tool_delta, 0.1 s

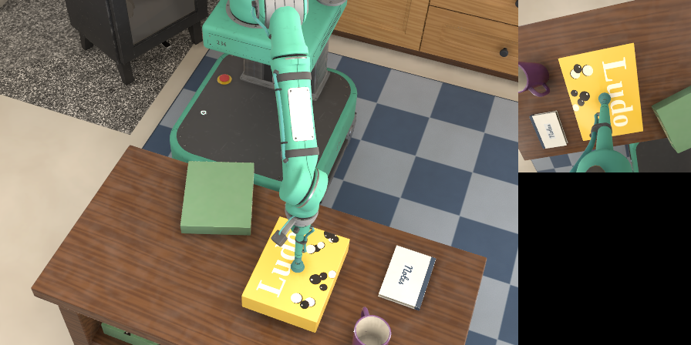R 84 1502 954, 0 100 0, -92 0 40, 0. Camera 1582, 0 77 64, 100 0 0

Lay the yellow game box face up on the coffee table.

R497489525501500500500
